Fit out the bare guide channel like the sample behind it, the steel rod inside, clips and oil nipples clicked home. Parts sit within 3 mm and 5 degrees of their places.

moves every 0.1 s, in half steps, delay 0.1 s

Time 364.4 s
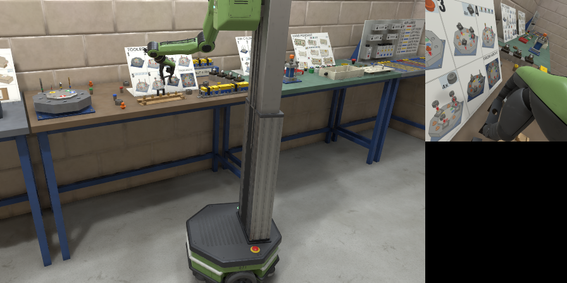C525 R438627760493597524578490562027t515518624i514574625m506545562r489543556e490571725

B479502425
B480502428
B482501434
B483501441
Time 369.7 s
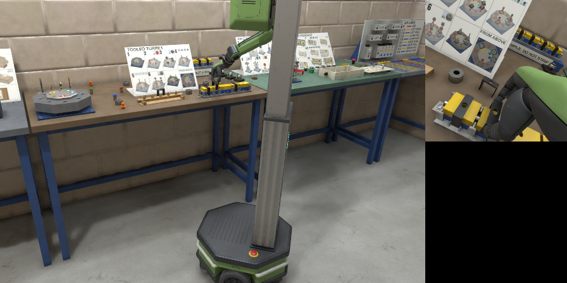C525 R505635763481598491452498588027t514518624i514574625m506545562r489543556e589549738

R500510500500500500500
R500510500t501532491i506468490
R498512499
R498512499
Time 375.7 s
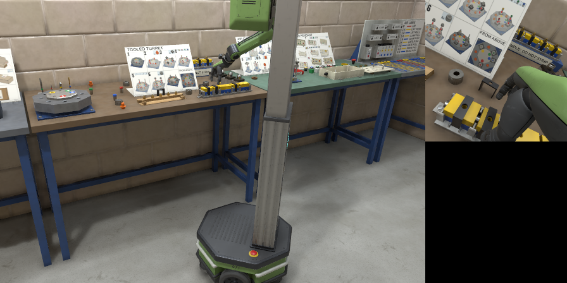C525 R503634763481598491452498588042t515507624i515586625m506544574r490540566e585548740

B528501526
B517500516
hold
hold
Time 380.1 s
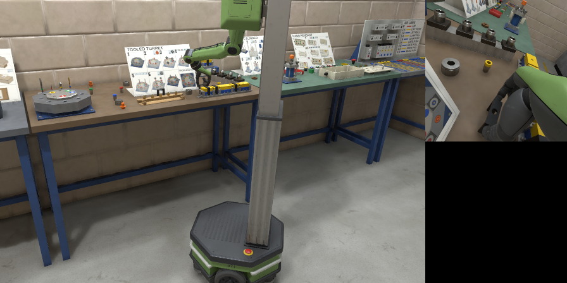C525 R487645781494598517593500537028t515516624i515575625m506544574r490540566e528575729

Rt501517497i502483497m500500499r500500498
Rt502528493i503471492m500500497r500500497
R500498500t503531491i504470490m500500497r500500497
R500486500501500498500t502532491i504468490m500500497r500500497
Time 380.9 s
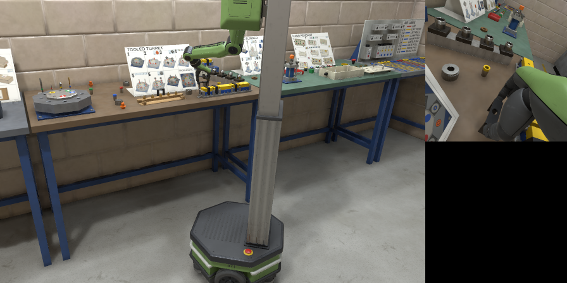C525 R487639781495598518593498537026t515518624i514574625m506544568r490540560e529575731

R498440499504498495500m500500497r500501498
R497442497504498495500
R498452496503500497500m500501498r500501499
R498472499
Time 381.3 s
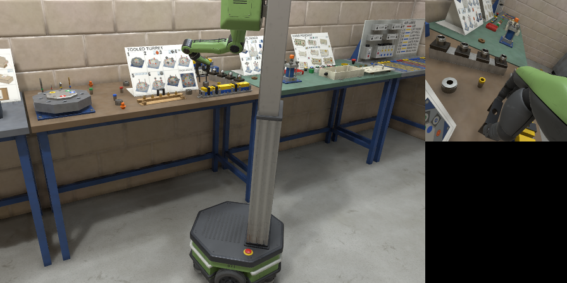C525 R486627781498598521592494538026t515518624i514574625m506544564r490541557e531573733

hold
R500500500498500499500m500501499r500501499
hold
R500500500500500500500
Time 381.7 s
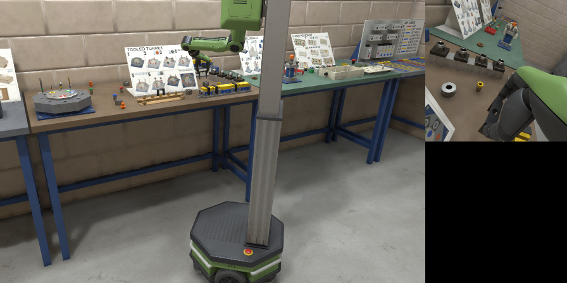C525 R486623781499598522592492538027t515518624i514574625m506545563r490542556e531572734

hold
B500500506
B500500516
B500500529
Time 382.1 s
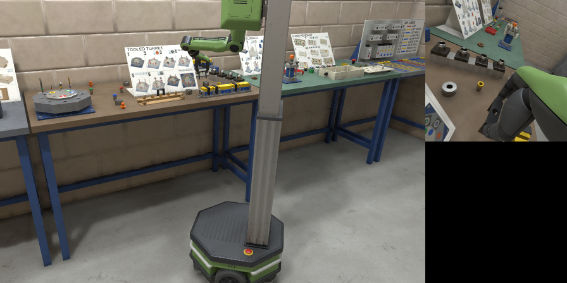C525 R485623780499598522592492539027t515518624i514574625m506545562r490543556e531572734

B500500540
R497500497t501532491 B500500551
B500500559
B500500566
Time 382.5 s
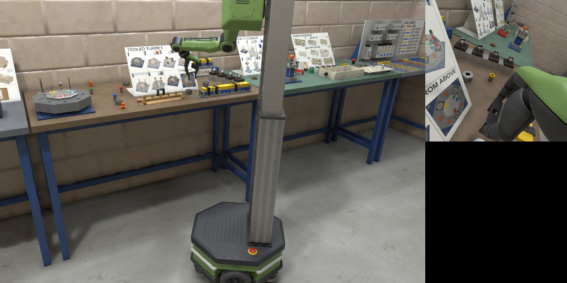C525 R467623772496598521586492550027t515518624i514574625m506545562r490543556e520572733

B500500572
R499498498 B500500576
B501500578
B501500578
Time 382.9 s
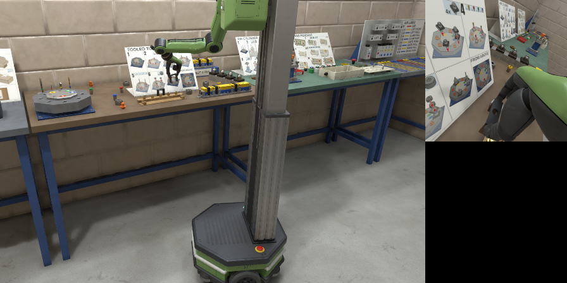C525 R440623753492598520573492568027t514518624i514574625m506545562r490543556e500572726

B500500578
B500500574
B500500569
B500500562
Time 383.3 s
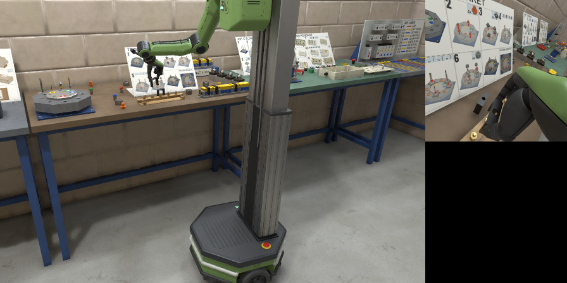C525 R416623727487598518556492583027t514518624i514574625m506545562r490543556e481572715

B500500554
B501500545
R500500502 B501500534
B500500522
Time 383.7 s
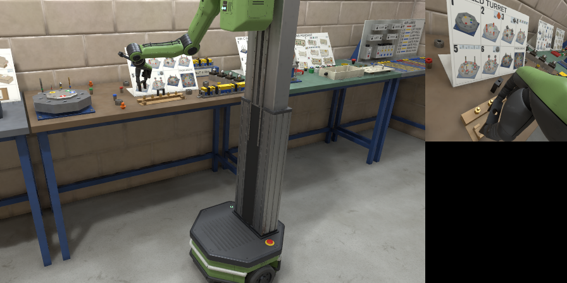C525 R404623707485598515543492590027t514518624i514574625m506545562r490543556e469572705

B500500511
R502500502 B498500502
B493500497
R502500500 B485500495
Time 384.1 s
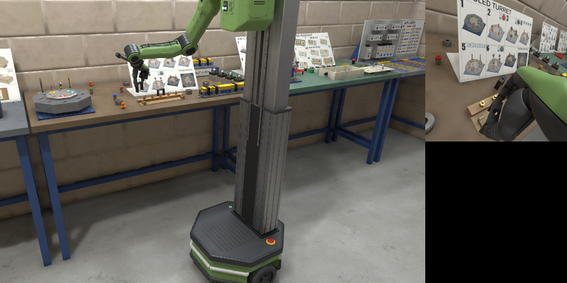C525 R402623704484598515540492591027t514518624i514574625m506545562r490543556e466572702

B477500493
B470500491
B463500488
B457500487
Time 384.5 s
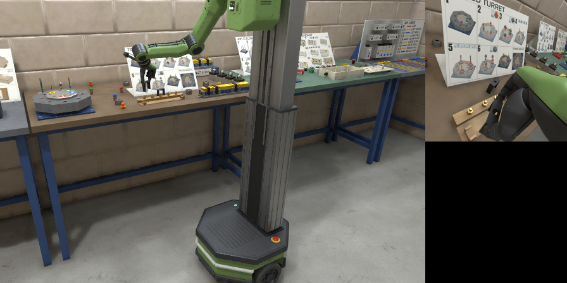C525 R412623711485598516541492591027t514518624i514574625m506545562r490543556e475572707

B451501486
B446501486
B442501486
B438501486
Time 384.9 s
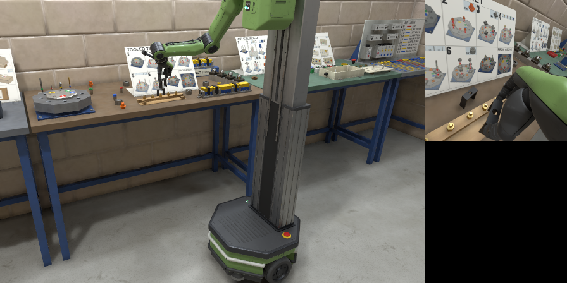C525 R434623728485598516545492589027t514518624i514574625m506545562r490543556e496572720

B434501484
B431501484
B429501483
B428501482
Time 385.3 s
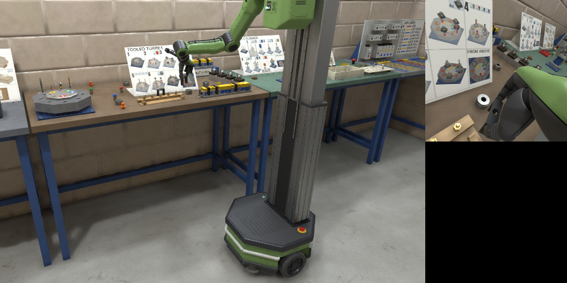C525 R463623747486598517549492587027t514518624i514574625m506545562r490543556e524572736

B427501482
B428501483
B428501483
B431501483
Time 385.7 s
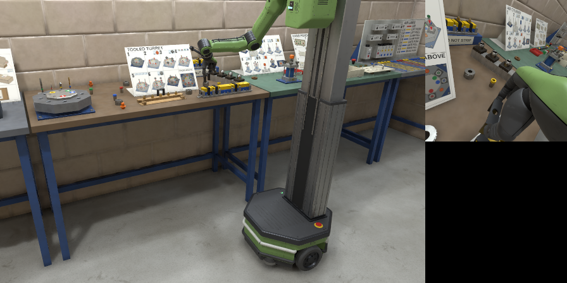C525 R496623767487598517553492584027t514518624i514574625m506545562r490543556e556572753

B433501484
B436501485
B440501486
B444501487
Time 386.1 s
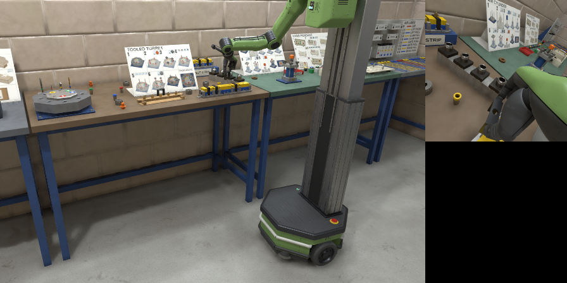C525 R528623783488598518558492581027t514518624i514574625m506545562r490543556e587572767

B449501488
B455501490
B462501492
B468501494
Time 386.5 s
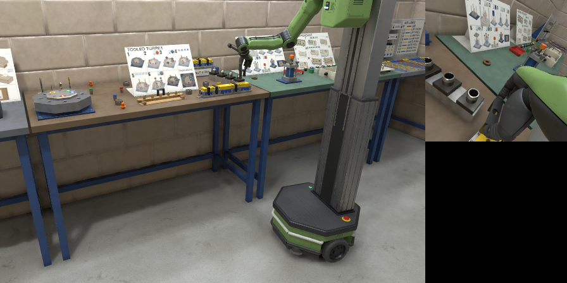C525 R551623794488598518561492579027t514518624i514574625m506545562r490543556e611572776

B474501495
B481501497
Rt501532491 B489501499
hold
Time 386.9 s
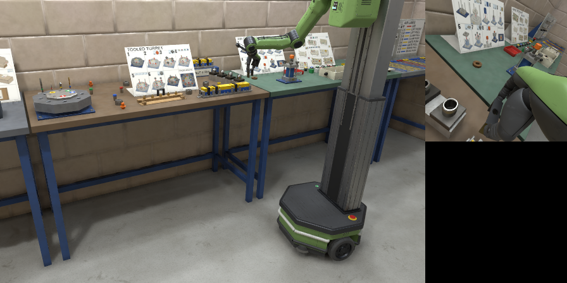C525 R563623799488598519562492578027t514518624i514574625m506545562r490543556e624572781

hold
hold
hold
hold
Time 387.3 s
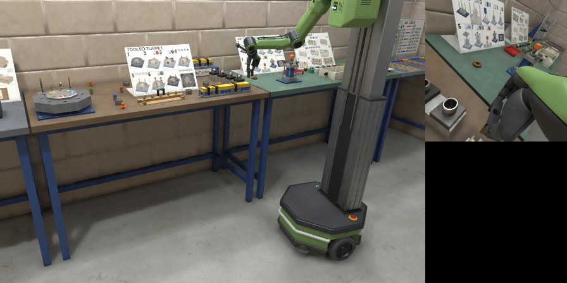C525 R562623799489598519562492578027t512518624i514574625m506545562r490543556e624572781

hold
R500500500
hold
hold
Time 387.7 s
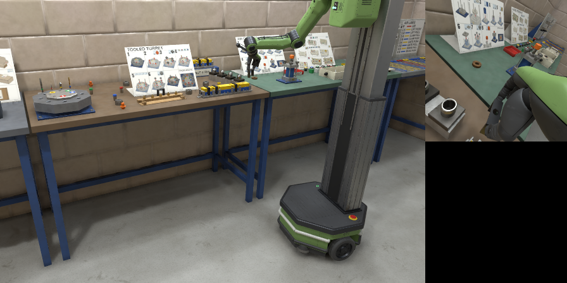C525 R563623799489598519562492578027t512518624i514574625m506545562r490543556e624572781

hold
R496494499499490503500 B500500500
R489490498498476505500t504532491
R481490494496462506500
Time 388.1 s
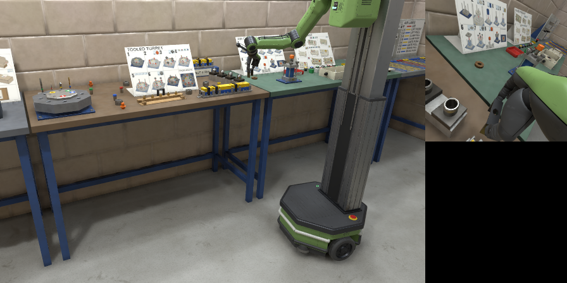C525 R562623799487598518558493581027t512518624i514574625m506545562r490543556e625572782

R478492491495452504500
R479494488497444503500
R480496484499442503500
R479496482499442503500
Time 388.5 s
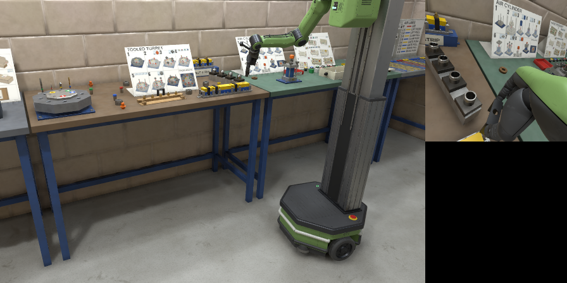C525 R557621797479597508524497597027t513518624i514574625m506545562r490543556e631570787

R480498479501442502500
R482502479502442499500
R484508478504442499500
R486514479504444499500
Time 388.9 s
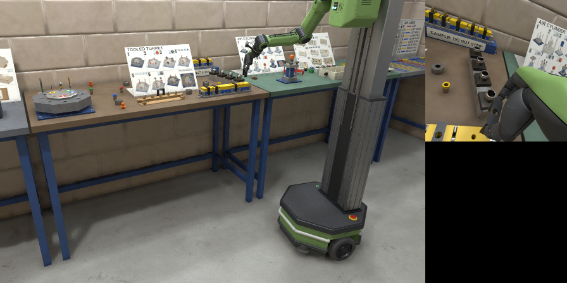C525 R553621792478597500481496598027t513518624i514574625m506545562r490543556e637567792

R490520478503450497500
R496526482501466497500
R501532489499482496500
R502522493
